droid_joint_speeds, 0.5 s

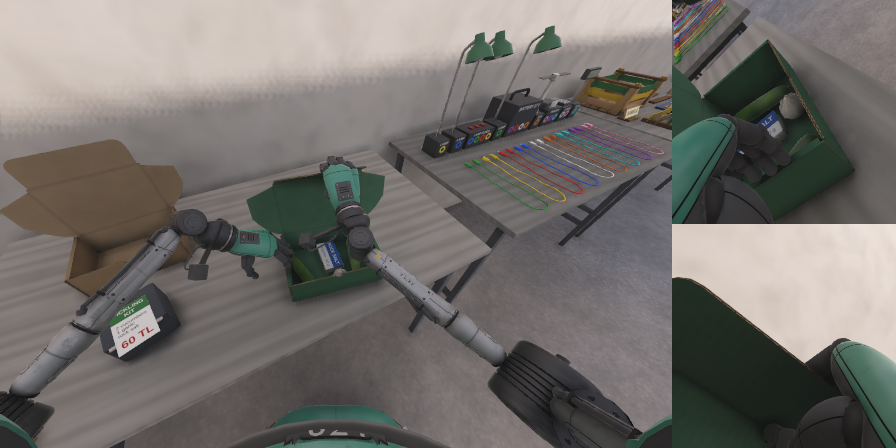R joints 28 15 -47 93 -76 -31 97, 606 24 1037, 90 24 -38, 36 12 93, 5, tips 15 37 124, 21 57 126, 4 57 125, -12 58 122, -28 60 110. L joints 17 40 -21 104 73 -73 -50, 426 161 876, 2 -6 -100, -27 96 -6, 62, tips 15 -8 124, 21 -86 126, 4 -84 125, -12 -86 121, -27 -88 109. Torso joints 320. Base. Head 0 43. Camera 103 0 1377, 70 0 -72, 0 -100 0

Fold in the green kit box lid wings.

[0.44, -0.27, -0.49, -1.16, -1.11, -0.95, 1.46, 1.00, 0.000, 0.000, 0.001, 0.000, 0.000, 0.000, 0.000, 0.000, 0.000, 0.000, 0.000, 0.000, 0.000, 0.000, 0.000, 0.00, 0.00, 0.00, 0.00, 0.00, 0.00, 0.00, 0.32, 0.000, 0.000, 0.000, 0.000, 0.000, 0.000, 0.000, 0.000, 0.000, 0.000, 0.000, 0.000, 0.000, 0.000, 0.000, 0.000, 0.000, 0.000, 0.000, 0.00, 0.00]
